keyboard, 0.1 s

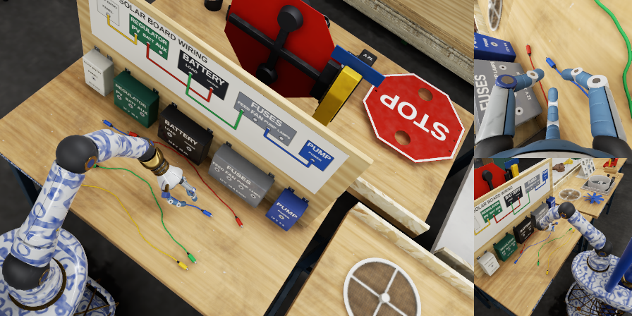R 136 1444 613, 67 67 -32, -61 74 29, 33, tips 0 -25 147, 21 12 146, -21 12 146. Base. Camera 1523, 18 86 47, 98 -21 0

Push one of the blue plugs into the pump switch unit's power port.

> d1 f1 x1 thumb 0 2 0 index -2 -1 0 middle 2 -1 0
